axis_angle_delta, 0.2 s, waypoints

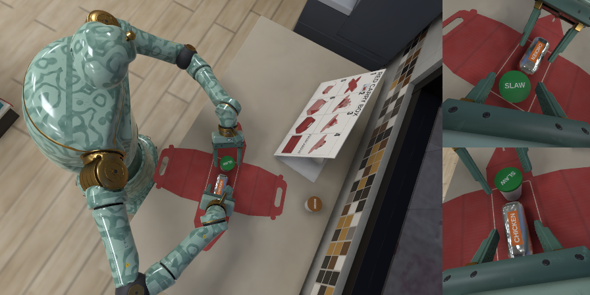R 445 -272 40, 24 61 -76, 93 -37 0, 66. L 486 -174 55, -2 -70 -71, -100 3 0, 76. Base. Camera 295 -476 1180, 15 30 -94, 98 -14 11

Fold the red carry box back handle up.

right position: 1.5 -1.7 3.9; rotation: -0.91 0.39 0.12 4.1
left position: -2.0 2.1 3.6; rotation: 0.88 -0.21 -0.42 4.7
base: 0.0 0.0 0.0
